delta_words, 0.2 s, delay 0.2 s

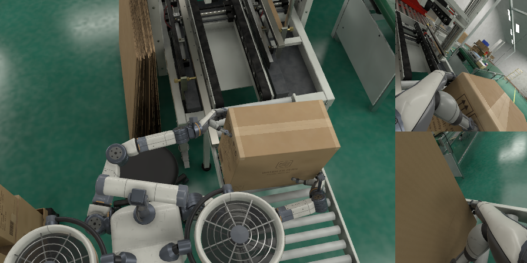R 473 1621 695, -49 56 67, 87 32 37, 96, tips 15 -24 116, 21 119 116, 4 120 117, -13 120 114, -28 116 94. L 125 1369 822, 96 23 -14, -14 -5 -99, 96, tips 17 12 123, 20 -108 123, 3 -108 125, -13 -107 121, -28 -104 102. Camera 2335, -1 87 50, 100 1 0

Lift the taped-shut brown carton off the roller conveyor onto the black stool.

R left 23 up 3 near 26 tipaway 1 cw 3 tipleft 1t500500500i501481507m502480505r500489504l500500500 L right 9 up 9 near 6 tipnear 1 cw 1 close 7t515471504i500516504m501505501r500500500
